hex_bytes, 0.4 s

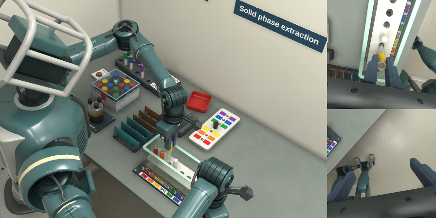R 155 912 552, 0 100 0, 32 0 -95, 110. L 78 1010 912, 0 100 -1, -65 0 -76, 15. Base. Camera 1188, 4 68 73, 100 -6 0

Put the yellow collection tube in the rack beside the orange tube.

80080080080080080000080F7FC8B77E37F9800E99800800800
